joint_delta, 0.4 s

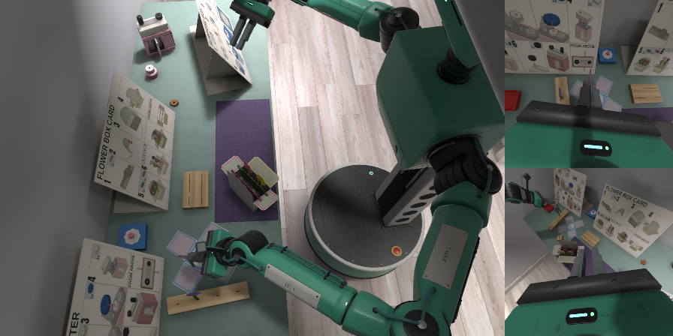R joints 70 57 -32 118 -91 80 11, 565 -230 1250, 55 56 -62, 72 -70 0, 13. L joints 105 52 -116 97 59 -36 -130, 760 293 1028, 73 -17 -66, -25 -97 -3, 0. Torso joints 640. Base. Camera 612 540 1989, -4 -45 -89, -99 14 -2

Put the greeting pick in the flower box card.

R499500500500499499500500 L555517510613563489433501 B500500500
